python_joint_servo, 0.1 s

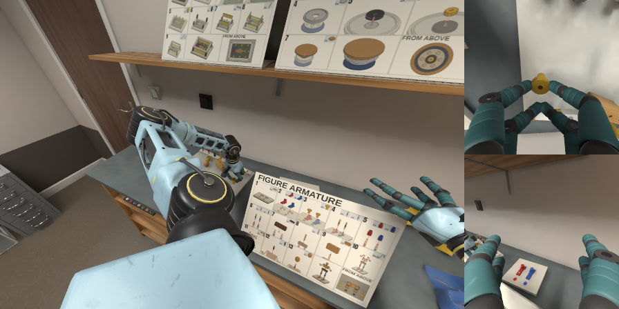R joints 66 9 -70 73 -61 21 -145, 565 206 338, 26 96 -8, 97 -26 0, 112, tips 19 -66 131, 19 66 131, -19 66 131, -19 -66 131. L joints 70 116 -103 106 -97 49 123, 258 602 76, 14 12 -98, -65 76 0, 19, tips 18 16 130, 19 -20 130, -19 -5 130, -19 4 131. Torso joints 801. Base. Head 72 38. Camera 78 85 653, 24 75 -62, 95 -30 0
right.servo_j([1.160, 0.158, -1.221, 1.276, -1.072, 0.359, -2.533])
right.gripper.move(0.112)
right.move_thumb(0.019, -0.066, 0.131)
right.move_index(0.019, 0.066, 0.131)
right.move_middle(-0.019, 0.066, 0.131)
right.move_ring(-0.019, -0.066, 0.131)
left.servo_j([1.228, 2.022, -1.801, 1.842, -1.689, 0.855, 2.152])
left.gripper.move(0.019)
left.move_thumb(0.018, 0.016, 0.130)
left.move_index(0.019, -0.020, 0.130)
left.move_middle(-0.019, -0.005, 0.130)
left.move_ring(-0.019, 0.004, 0.131)
torso.move(0.801)
base.move(0.000, 0.000, 0.000)
head.move(1.264, 0.668)

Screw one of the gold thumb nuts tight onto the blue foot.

right.servo_j([1.159, 0.157, -1.220, 1.273, -1.072, 0.360, -2.536])
left.servo_j([1.277, 1.891, -1.742, 1.856, -1.735, 0.962, 2.211])
left.gripper.move(0.004)
left.move_thumb(0.018, -0.005, 0.120)
left.move_index(0.019, 0.015, 0.111)
left.move_middle(-0.019, 0.025, 0.108)
left.move_ring(-0.019, -0.028, 0.107)
